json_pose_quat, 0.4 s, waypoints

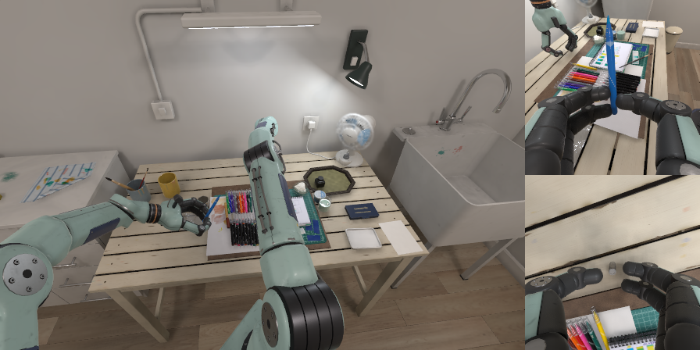R 569 -778 24, 3 -3 -100, -91 -42 -2, 28, tips 0 -26 159, 15 24 160, -15 25 160. L 506 -360 148, -35 -74 -57, -91 43 0, 4, tips 0 15 158, 15 -11 160, -15 -11 159. Camera 22 -65 839, 46 -58 -67, -78 -62 0
{"right": {"position": [0.569, -0.778, 0.024], "rotation": [0.004, 0.842, -0.539, 0.021], "gripper": 0.028, "thumb": [0.000, -0.026, 0.159], "index": [0.015, 0.024, 0.160], "middle": [-0.015, 0.025, 0.160]}, "left": {"position": [0.506, -0.360, 0.148], "rotation": [0.390, 0.476, -0.749, 0.247], "gripper": 0.004, "thumb": [0.000, 0.015, 0.158], "index": [0.015, -0.011, 0.160], "middle": [-0.015, -0.011, 0.159]}}

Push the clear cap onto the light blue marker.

{"right": {"position": [0.570, -0.777, 0.017], "rotation": [0.003, 0.842, -0.539, 0.022], "gripper": 0.029}, "left": {"gripper": 0.000, "thumb": [0.000, 0.001, 0.149], "index": [0.015, 0.002, 0.153], "middle": [-0.015, 0.002, 0.153]}}
